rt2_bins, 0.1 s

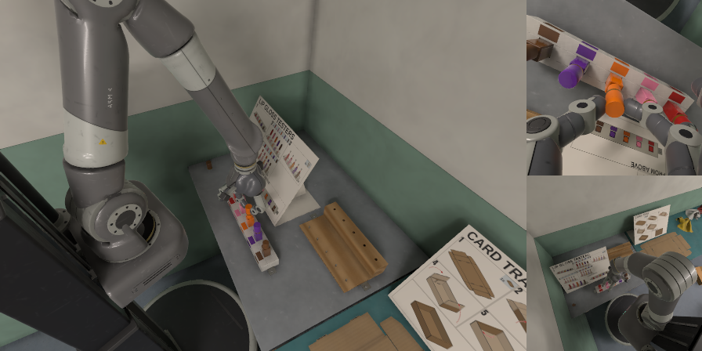R 382 -48 132, 0 3 -100, -8 100 3, 16, tips 0 -20 175, 30 95 176, 0 19 177, -30 94 177. Base. Camera 47 -483 831, 47 51 -72, 71 -70 -3

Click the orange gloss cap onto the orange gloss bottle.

0 128 128 121 128 128 128 253 128 128 128 128 128 128 128 128 128 128 128 128 128 128 128
